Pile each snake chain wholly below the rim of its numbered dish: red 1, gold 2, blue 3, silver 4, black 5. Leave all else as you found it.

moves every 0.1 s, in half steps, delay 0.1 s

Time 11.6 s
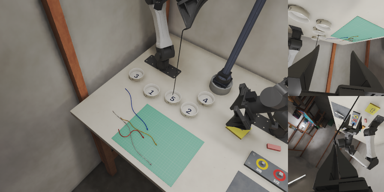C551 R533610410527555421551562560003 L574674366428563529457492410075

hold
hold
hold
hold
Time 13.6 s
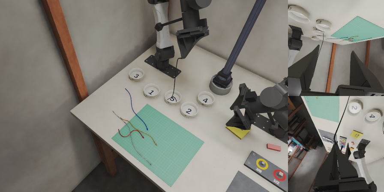C551 R534642407518582445545543578003 L574674366428563529457492410075

R506598524525494506500
R490604515527504508500
R477604499527512508500
R474604481525516506500
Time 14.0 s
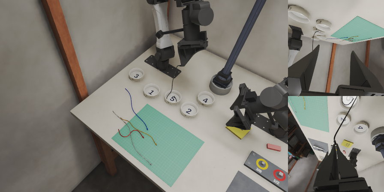C551 R535654411515588456541535584003 L574674366428563529457492410075

R478606463522518506500
R492608450517512503500
R511610451511502500500
R530610458504492499500
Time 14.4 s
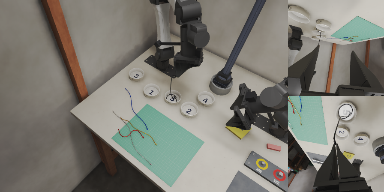C551 R531668408508594466546527585003 L574674366428563529457492410075

R540602473497486497500
R547596489492480494500
R539592504489480494500
R524594516
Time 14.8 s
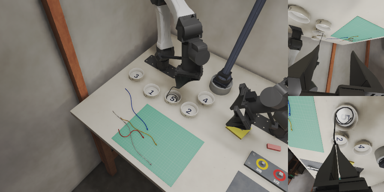C551 R534682407508595470543524587003 L574674366428563529457492410075

R495596521490498495500
R474596522493508496500
R473590520499508499500
R483576516503504500500
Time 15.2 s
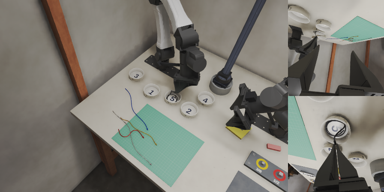C551 R534695412509595470541524588003 L574674366428563529457492410075

R494552508501500499500
hold
hold
hold
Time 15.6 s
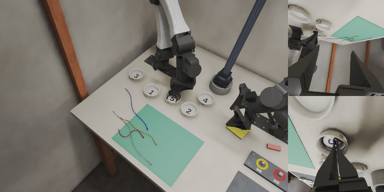C551 R531702414508596472543523587003 L574674366428563529457492410075

hold
R504510502501498499500
hold
hold
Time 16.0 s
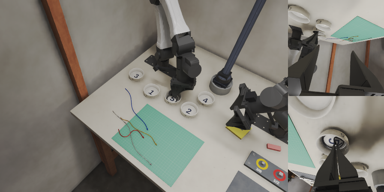C551 R532702413508595470543523587003 L574674366428563529457492410075

hold
hold
hold
hold
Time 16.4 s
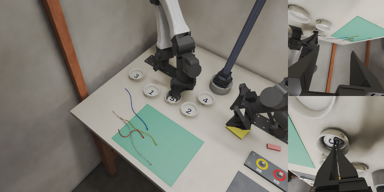C551 R532703413508595471543523587003 L574674366428563529457492410075

hold
hold
R503510503503498500511
hold
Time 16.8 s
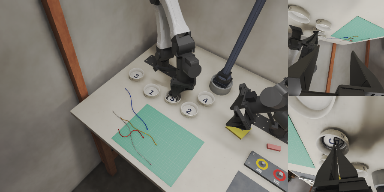C551 R532703413508595471543523587003 L574674366428563529457492410075

hold
hold
hold
hold
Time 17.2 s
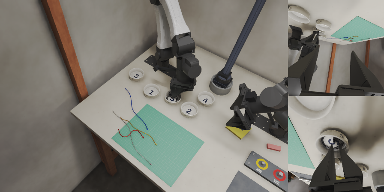C551 R532703413508595471543523588014 L574674366428563529457492410075

hold
hold
hold
hold
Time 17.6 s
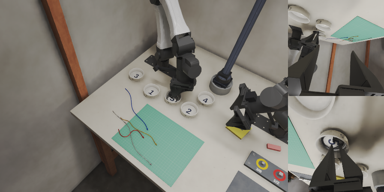C551 R532703413508595471543523588014 L574674366428563529457492410075

hold
hold
hold
hold
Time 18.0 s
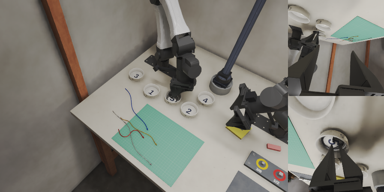C551 R532703413508595471543523588014 L574674366428563529457492410075

hold
hold
hold
hold
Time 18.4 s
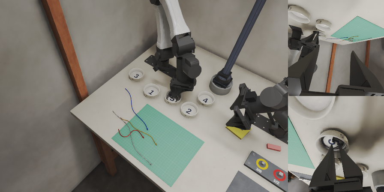C551 R532703413508595471543523588014 L574674366428563529457492410075

hold
hold
hold
hold
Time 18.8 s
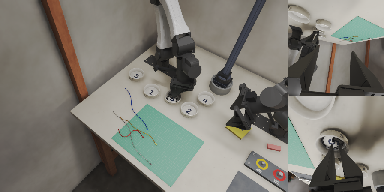C551 R532703413508595471543523588014 L574674366428563529457492410075

hold
hold
hold
hold
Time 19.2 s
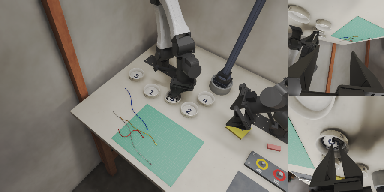C551 R532703413508595471543523588014 L574674366428563529457492410075

hold
hold
hold
R501474507506500497500 L508490473502486496500
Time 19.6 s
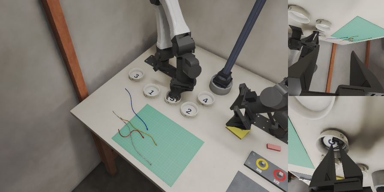C551 R532703413508595471543523588014 L574674366428563529457492410075

R503442506509504495500 L513478447503474494500
R506410475509518489500 L517464421503462494500
R514386427503534480500 L515450408501458499500
R507396370499552473500 L512454428500468500500
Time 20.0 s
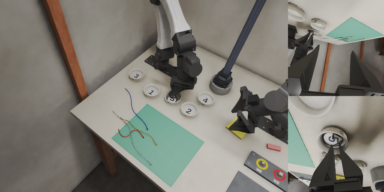C551 R532695411509596472546521586014 L576672358426564520469493405075

R492430334501562469500 L510468455500480500500
R471472321505568468500
R453500316508568468500
R436518318505566468500
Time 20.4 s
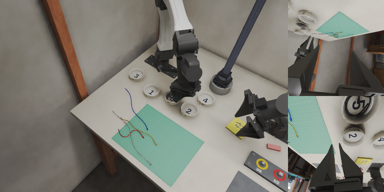C551 R530686388512594469569515571014 L576669353424564513477493403075

R422530321502562470500
R413544329499556473500
R409558342498548477500
R421564366499536482500
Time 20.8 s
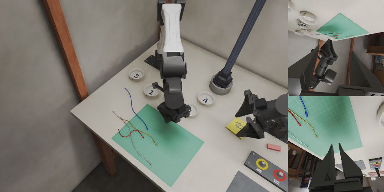C551 R518691365512593467586506550014 L577669353424564514477493403075

R438564393498526486500
R463548428
hold
R497512473497504494500
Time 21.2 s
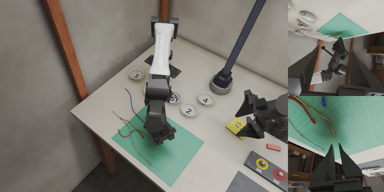C551 R510698354513593466591503541014 L577669353424564514477493403075

hold
hold
R500522489499500496512
R500544497500498497500
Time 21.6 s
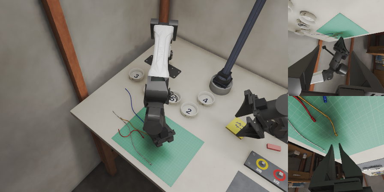C551 R510698353513593465591502541014 L577669353424564514477493403075

R503556500503496497500
R504566504
R505570511
R505564511507498496500
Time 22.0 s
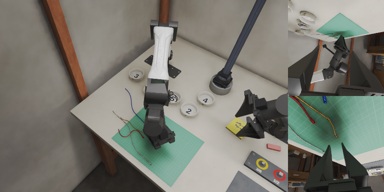C551 R510702352513593465591502541026 L577669353424564514477493403075

R505548509
R504534502503498497500
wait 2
R503528500501498499473
hold
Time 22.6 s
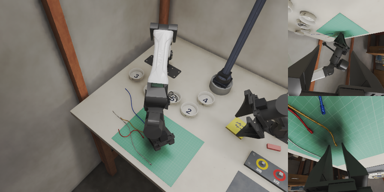C551 R511705354514593467591501541026 L577669353424564514477493403075

R500528500501498499500
R500528503
hold
hold
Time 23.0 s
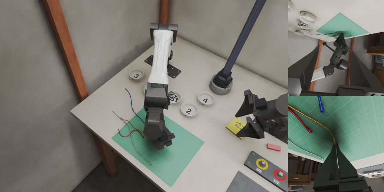C551 R511705353514593466591501541003 L577669353424564514477493403075

R504480519506506503500
R505432534507512504500
R507382548504518507500
R507334562501524510500 L500492497
R508292561493526513500
R510274554484526512500
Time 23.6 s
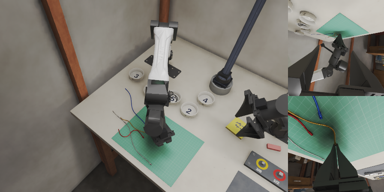C551 R511701358512595470593500538003 L577669353424564514477493403075

R508288555483524511500
R508318561488522508500
R508352567496522507500
R511376567498520504500
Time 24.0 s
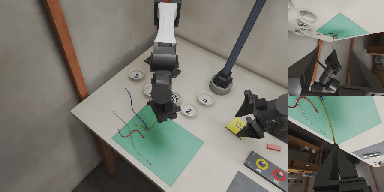C551 R512672362505591458595508529003 L577669353424564514477493403075

R522386564497518503500
R540388566496516501500
R571398573494508500500
R605412580493500496500
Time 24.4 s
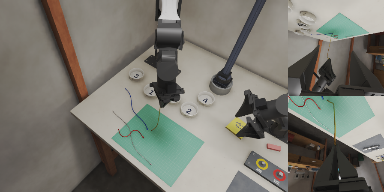C551 R515656368501590456597510521003 L577669353424564514477493403075

R633434583493490493500
R649454585493482490500
R643474588495480489500
R626492590502480490500
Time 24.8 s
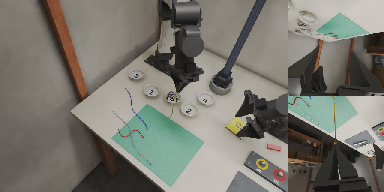C551 R529647376505587452596509526003 L577669353424564514477493403075

R598500581503484492500
R570502566502488496500
R545500548
R522500532500498500500
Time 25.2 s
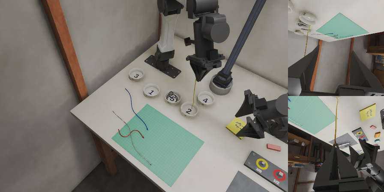C551 R547646387516587454592504539003 L577669353424564514477493403075

hold
hold
hold
hold
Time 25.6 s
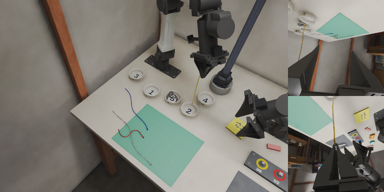C551 R549646389516587454592504539003 L577669353424564514477493403075

hold
hold
hold
hold
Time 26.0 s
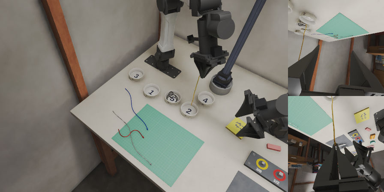C551 R549646389516587454592504539003 L577669353424564514477493403075

hold
hold
hold
hold
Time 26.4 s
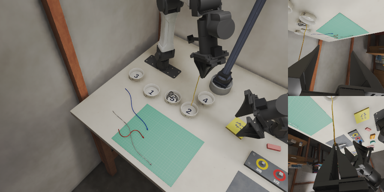C551 R549646389516587454592504539003 L577669353424564514477493403075

hold
hold
hold
hold
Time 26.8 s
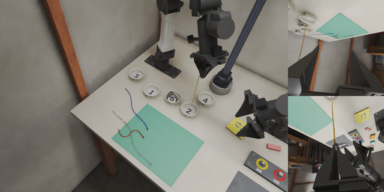C551 R549646389516587454592504539003 L577669353424564514477493403075

R503522497504500502500
R507546487507498502500
R511566495508496503500
R513580502511494503500
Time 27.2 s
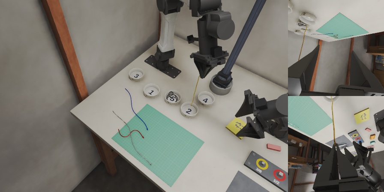C551 R549647390516588455592504539003 L577669353424564514477493403075

R503592506511498503500
R491598503511502503500
R483606488511506503500
R481610471508508503500
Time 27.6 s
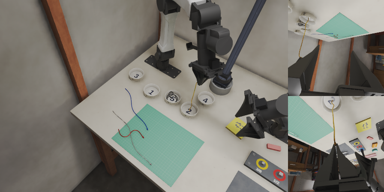C551 R549659391513592462592503540003 L577669353424564514477493403075

R486610456503508500500
R499612446
R523618451499496499500
R542614463496490498500
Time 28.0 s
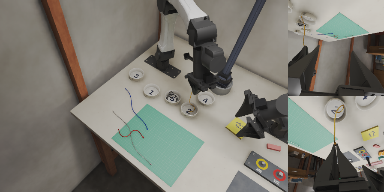C551 R547672389510594467593503536003 L577669353424564514477493403075

R547602483490484495500
R545592504487482495500
R523594525490488495500
R497596538496494498500
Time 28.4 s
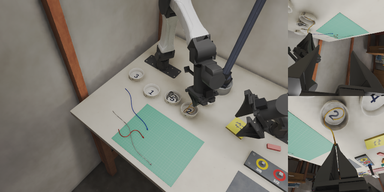C551 R550687388511594468592503540003 L577669353424564514477493403075

R490584536499496499500
R496568528500496500500
R505546511499494499500
hold
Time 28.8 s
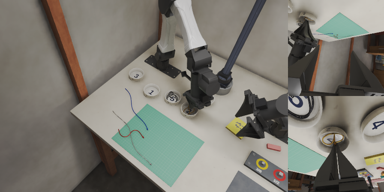C551 R549702396510596472591503542003 L577669353424564514477493403075

hold
hold
hold
hold
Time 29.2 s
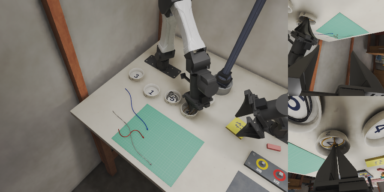C551 R550702394511595470591503542003 L577669353424564514477493403075

hold
hold
hold
hold
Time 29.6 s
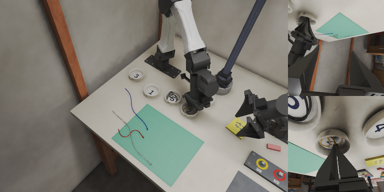C551 R550702394511595470591503542003 L577669353424564513477493403075

hold
hold
hold
hold
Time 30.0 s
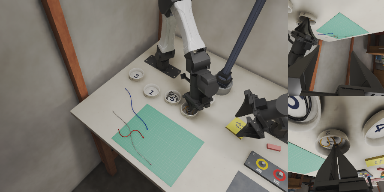C551 R550702394511595470591503542003 L577669353424564513477493403075

R504512507503496500510
hold
hold
hold
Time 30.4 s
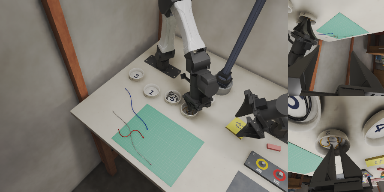C551 R550702394511595470591503542013 L577669353424564513477493403075

hold
hold
hold
hold
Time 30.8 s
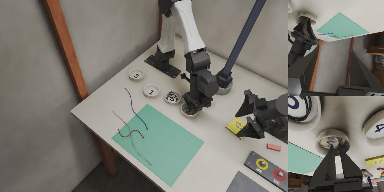C551 R550702394511595470591503542013 L577669353424564513477493403075

hold
hold
R501476510506492500500
R495444510508488500500
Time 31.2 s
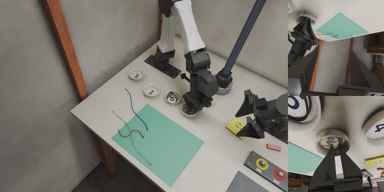C551 R550702394511595470591503542013 L577669353424564513477493403075

R478420482507486499500
R458404446503488497500
R426416410499492493500
R390448395
